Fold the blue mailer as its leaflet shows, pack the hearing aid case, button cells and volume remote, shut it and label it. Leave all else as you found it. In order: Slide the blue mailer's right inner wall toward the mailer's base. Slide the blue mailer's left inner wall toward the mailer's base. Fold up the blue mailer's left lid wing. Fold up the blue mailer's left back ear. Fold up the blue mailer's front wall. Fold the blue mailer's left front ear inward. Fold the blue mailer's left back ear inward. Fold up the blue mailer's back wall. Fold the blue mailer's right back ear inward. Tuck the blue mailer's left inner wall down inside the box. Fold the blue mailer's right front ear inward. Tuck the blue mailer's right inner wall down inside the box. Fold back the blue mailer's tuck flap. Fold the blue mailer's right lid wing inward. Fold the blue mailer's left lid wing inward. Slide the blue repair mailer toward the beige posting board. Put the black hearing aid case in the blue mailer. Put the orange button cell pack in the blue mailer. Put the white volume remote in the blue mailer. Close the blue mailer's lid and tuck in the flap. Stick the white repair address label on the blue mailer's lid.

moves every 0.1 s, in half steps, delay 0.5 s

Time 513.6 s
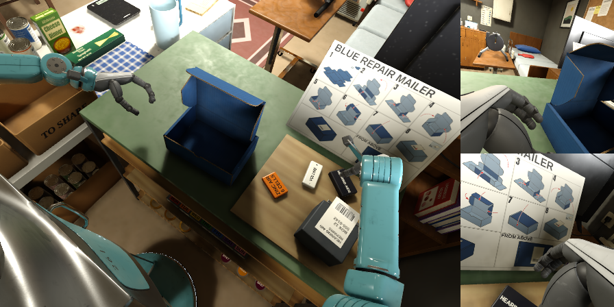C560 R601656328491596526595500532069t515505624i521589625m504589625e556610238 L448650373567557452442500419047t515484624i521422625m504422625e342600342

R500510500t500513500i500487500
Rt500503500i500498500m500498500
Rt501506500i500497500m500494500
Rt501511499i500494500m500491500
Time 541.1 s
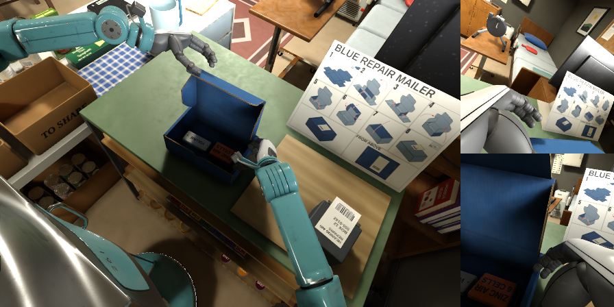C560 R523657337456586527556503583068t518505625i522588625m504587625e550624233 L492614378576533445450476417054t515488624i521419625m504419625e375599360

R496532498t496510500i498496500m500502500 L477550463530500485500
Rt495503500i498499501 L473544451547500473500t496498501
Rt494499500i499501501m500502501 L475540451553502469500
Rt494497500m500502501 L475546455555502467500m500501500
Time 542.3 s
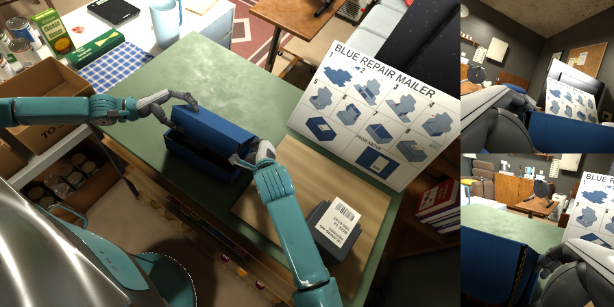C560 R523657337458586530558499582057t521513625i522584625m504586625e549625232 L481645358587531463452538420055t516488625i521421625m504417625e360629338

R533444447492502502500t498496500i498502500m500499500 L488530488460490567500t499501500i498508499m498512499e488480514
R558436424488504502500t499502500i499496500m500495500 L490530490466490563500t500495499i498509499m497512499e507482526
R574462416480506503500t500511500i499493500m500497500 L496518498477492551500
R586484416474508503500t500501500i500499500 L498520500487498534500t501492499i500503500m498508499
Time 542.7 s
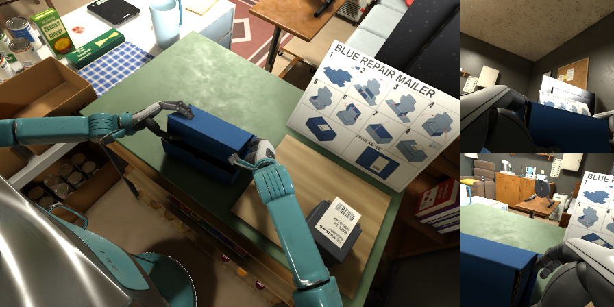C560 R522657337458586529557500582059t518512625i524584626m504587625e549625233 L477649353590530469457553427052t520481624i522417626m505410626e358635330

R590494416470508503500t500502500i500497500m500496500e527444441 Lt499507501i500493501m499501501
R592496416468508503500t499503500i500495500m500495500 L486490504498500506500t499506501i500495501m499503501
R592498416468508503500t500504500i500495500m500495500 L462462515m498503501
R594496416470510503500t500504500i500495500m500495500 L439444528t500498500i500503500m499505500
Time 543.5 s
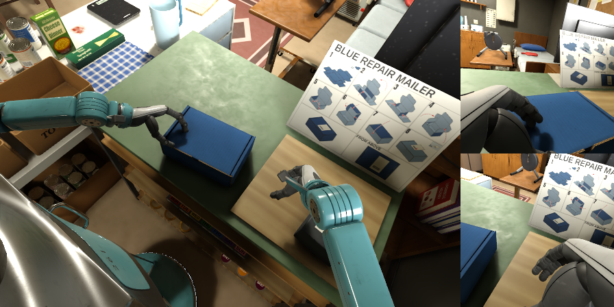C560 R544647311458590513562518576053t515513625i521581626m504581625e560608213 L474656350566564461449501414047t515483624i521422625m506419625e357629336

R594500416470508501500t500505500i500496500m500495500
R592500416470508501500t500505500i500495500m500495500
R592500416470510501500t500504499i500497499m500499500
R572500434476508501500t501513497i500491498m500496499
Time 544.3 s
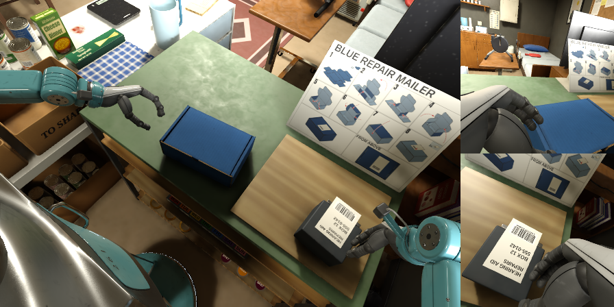C560 R585646272453586479570550550027t515525625i521567626m504568625e562597203 L458645357566564461449500414042t515482624i521425625m504424625e343610339

Rt500495501i500504501 B500500501
B501497510
B502491526
B504485543
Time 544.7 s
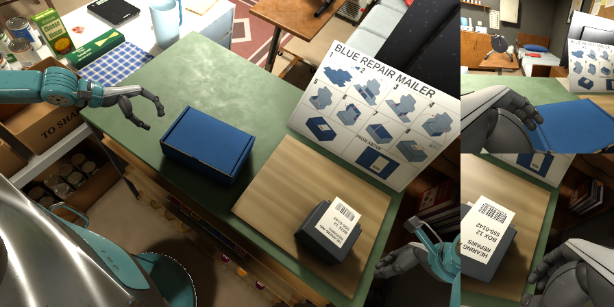C560 R594646263452583472571556542015t516533623i521561625m504565625e562596204 L458645357566564461449500414043t515482624i521425625m504424625e343610339

B505480556
B506478562
B506479562
B505482555
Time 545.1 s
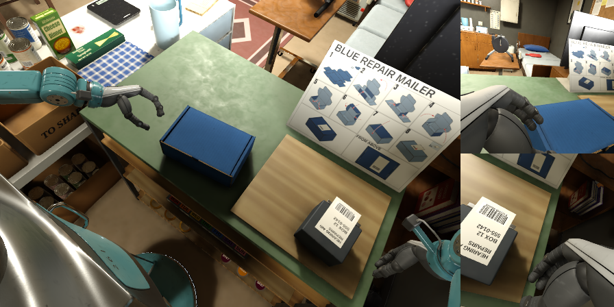C560 R594646265452583471571556543021t515529624i521565626m504565626e563596206 L457645357566564462450500413043t515482624i521425625m504424625e342610337

B503486542
B502492525
R500500498500500500500
hold
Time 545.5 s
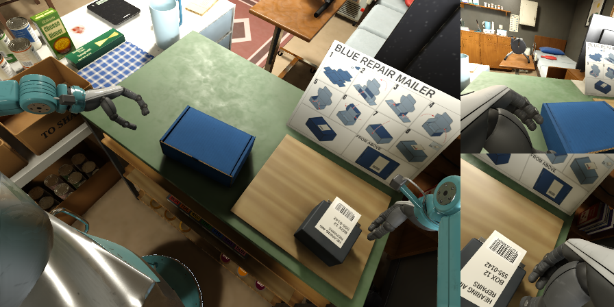C560 R596646287457583464563556554022t515528624i521565626m504565626e574596224 L446645357571564473464500407043t515482624i521425625m504424625e336610319

hold
hold
hold
hold
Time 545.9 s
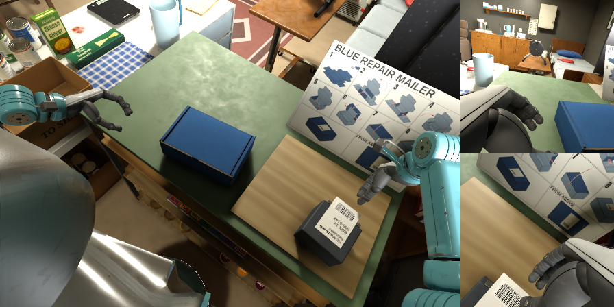C560 R595646306463583459556556562022t515528624i521565626m504565626e582596241 L437645355574564482477500403043t515482624i521425625m504424625e332610304

R500534504490500508500
R500566508480500517500
R496568504480500519500
R492546494486500512500
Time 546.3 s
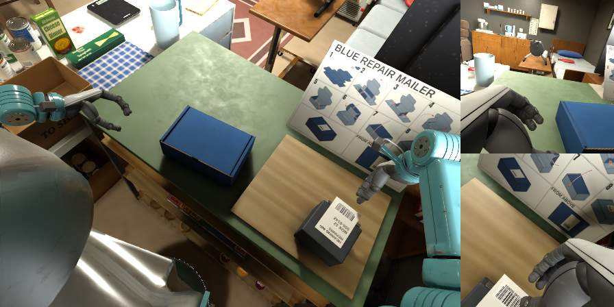C560 R595646306462583459556556561022t515528624i521565626m504565626e581596241 L437645356574564482477500403043t515482624i521425625m504424625e332610304

R488524484
R483508480498500500500
R483500480
R484500482
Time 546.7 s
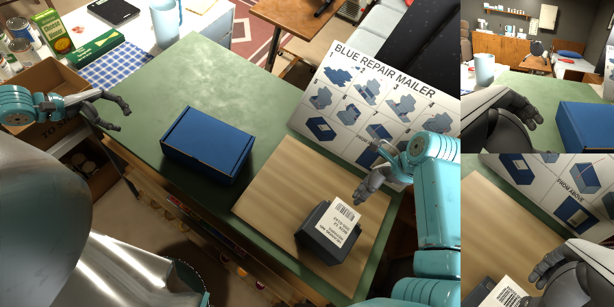C560 R595652306458578453552563558022t515528624i521565626m504565626e580599246 L437645356574564482477500403043t515482624i521425625m504424625e332610304

R490500488
hold
hold
Rt500502500i500497500m500496500
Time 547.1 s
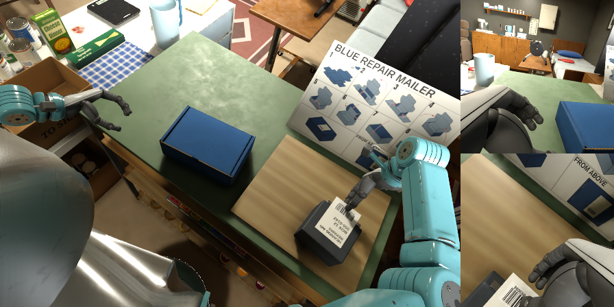C560 R592658304453572449549569553022t515528624i521565626m504565626e579602248 L437645356574564482477500403043t515482624i521425625m504424625e332610304

Rt500505500i500494500m500494500
Rm500494499
Rt500504500i500494499m500494499
Rt500504500i500494500m500495500
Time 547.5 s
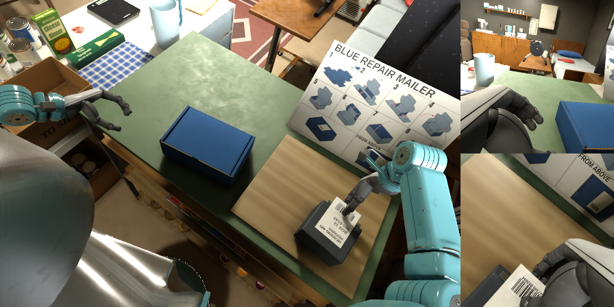C560 R590658301454572449549569553022t515528624i521565626m504565626e580602244 L437645356574564482477500403043t515482624i521425625m504424625e332610304

Rt500504500i500495500m500495500
Rt499502500i500495500m500495500
Rt500501500m500499500
R500500500t500507498i499495498m500499499
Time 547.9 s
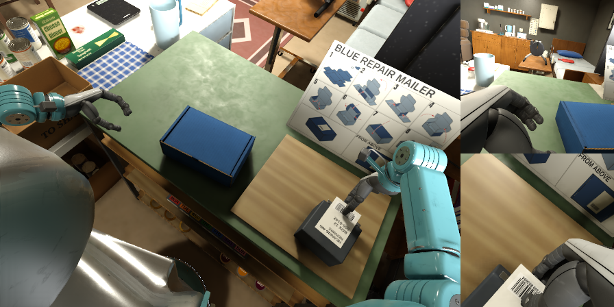C560 R590658301453572449549569553013t516532624i521560626m504560626e580602244 L437645356574564482477500403043t515482624i521425625m504424625e332610304

R502494504
R508486508t501511497i500495498m500498499
R516480518
R523476525502500498500i500497499
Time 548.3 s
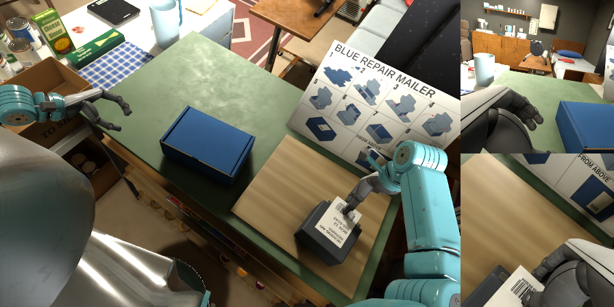C560 R590658302453572449549569553005t515534625i521555626m504553625e580602244 L437645356574564482477500403043t515482624i521425625m504424625e332610304

R521468525504500496500t500507498i499495499m500497499
R521456523506500496500t500508497i499495498
R514440516504500496500t501509497i499494498m500496499
R508428510504500496500t501511496i500493497
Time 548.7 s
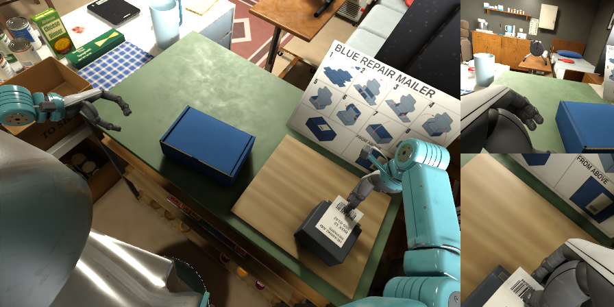C560 R591656303453572449549569553000t516539624i521551625m504552624e580602245 L437645356574564482477500403043t515482624i521425625m504424625e332610304

R506418504m500496498
R504422502502500498500t501513496i499492497m500496498
R502450502502500498500t501514495i499492497m500495497
Ri499491496
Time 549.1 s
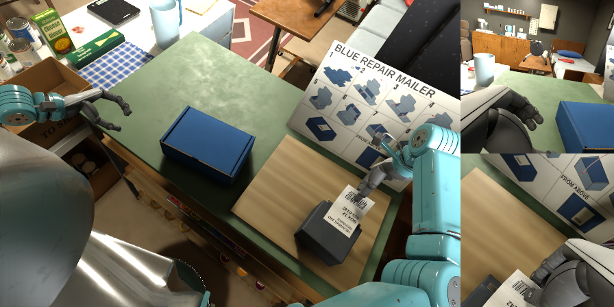C560 R596648308455574451550567555000t515540624i521551625m504552625e579599251 L437645356574564482477500403043t515482624i521425625m504424625e332610304

Rt502516494i499489495m501494497
hold
Rt502518493i498489495
R482500508500484500500 L510500504506508502500t500499500
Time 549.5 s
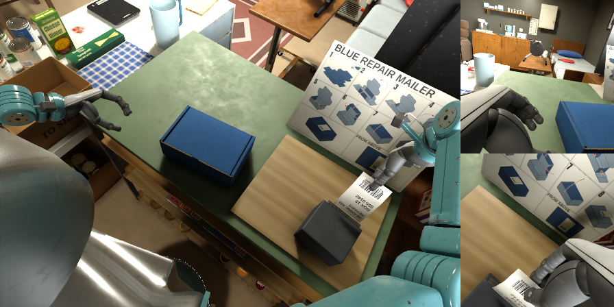C560 R597634309456576452551565556000t515540624i521551625m504551625e580594252 L437645356574564482477500403043t515482624i521425625m504424625e332610304

R453502521498456500500t502519492i499487495m500492496 L526498507518522506500t500492499i500505499m500503499
R429504532498436500500t503520491i500486494e491502528 L538498513526532507500t500499501i500502500m500502500
R423504534498428502500 L542498515528534509500t500497500i500504500m500505500
R423502532498428502500t501523490 L542498513528536509500t500498501i500503501
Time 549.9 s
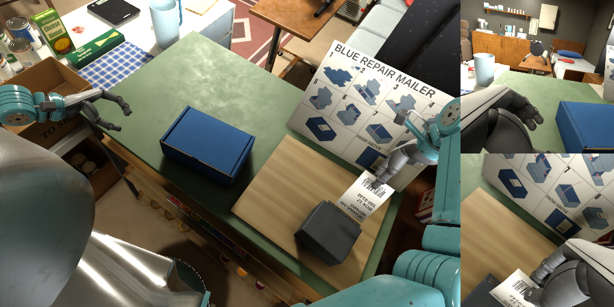C560 R597632309457577453552564557000t515540624i521550625m505551624e580593252 L437645356574564482477500403043t515482624i521425625m504424625e332610304

R421504530498428502500t501524489m500491495e487498534 L542498511528536509500t500496500i500504500m500505500
R421504532500428500500t501526488i493488494m500490494e487490534 L542498513528536507500t500496500i500505500m500505500
R423502530500430500500e487486534 L542498513528536507500t500496500i500505500m500505500
R423502528498430500500t502527487i493486493m502490494e483490538 L542498513530536509500t500496500i500504500m500505500
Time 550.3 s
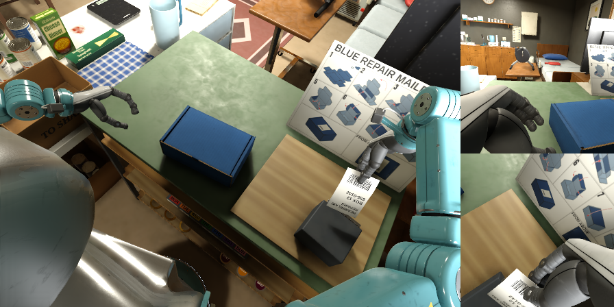C560 R587632313475576440531565570000t517540624i525549625m505551625e579594255 L442645357569570479461511409037t515479624i521427625m504426625e336612308

R423504526498430500500 L544498513530536509500t500496500i500505500m500505500
R423504528498428500500t503528486i495483491m502489494e477494541 L544498513528536509500t500496500i500505500m500505500
R423504526498428500500t503529486e475490541 L542498511528534509500t500496500i500505500m500505500
R425502524498430500500t504529485i496481490e475490539 L542500511528534507500t499496500i500505500m500505500
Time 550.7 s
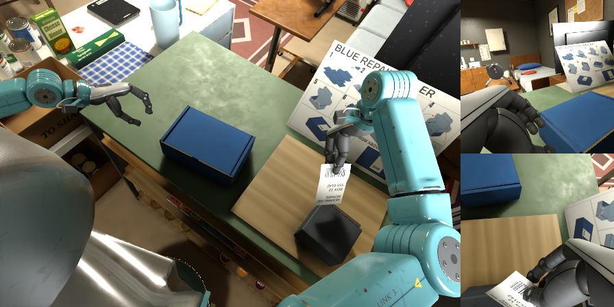C560 R572633320509576435491565575000t516540624i525548625m503551624e576593263 L451645360558578478438525426027t515475624i521433625m504433625e344614316

R425504522498430500500 L542500511530536507500t499496500i500504500m500504500
R425504524500430500500 L542500511530536509500t500496500i500505500m500505500
R427504524500430500500 L542498511530534509500t500496500i500505500m500505500
R427502522500430500500 L542498511528534509500t500495500i500506500m500505500
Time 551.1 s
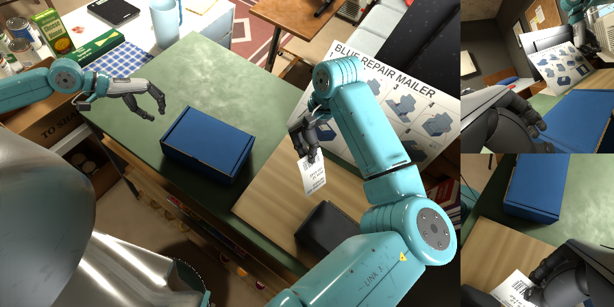C560 R557634326541574447455567560000t516540623i522550625m503550624e572592271 L460645362548586481420534451016t516470624i521439625m504439625e354617324

R429502522500428500500 L542498511528536509500t500495500m500504500
R431504522500428500500t503529485m503489494 L542498511528536509500t500495500
R431504522500428498500 L542500509528536507500t500495500
R431504522500430498500 L534500507522528505500t501491497i500507497m500503498
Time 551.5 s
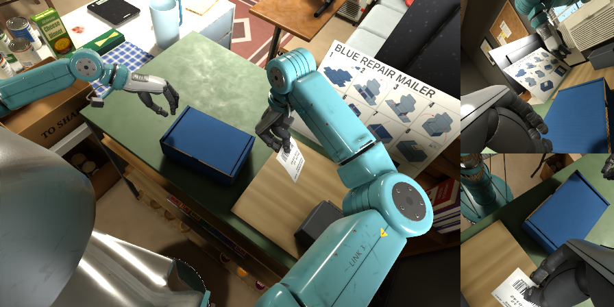C560 R544634331560574470434568534000t516541623i521550625m502549624e566591279 L467645365540591488410536477007t515466624i521444626m504444625e365618331

R431504522500430498500e467492527 L516500504512514504500t502483493i499513495m500506497
R433504522500428500500 Lt501489495i499509496m500503498
R433502524502428500500 Lt501497499i499504499m501500500
R435504524502428500500m503489493 L500500500t501499499i500502499m500499500
